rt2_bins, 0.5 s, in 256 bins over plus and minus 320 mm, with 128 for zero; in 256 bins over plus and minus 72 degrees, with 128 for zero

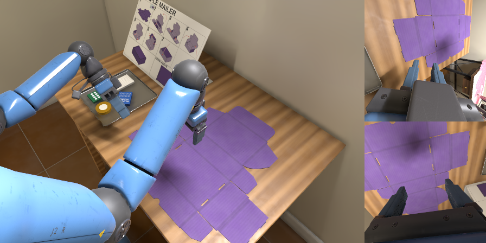R 511 -38 181, 8 14 -99, -2 99 14, 85. L 429 180 121, 13 -64 -76, -33 -75 58, 30. Base. Camera 203 -388 774, 41 49 -77, 76 -64 0

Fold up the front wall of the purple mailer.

0 124 125 120 136 123 127 24 99 78 123 81 128 134 173 128 128 128
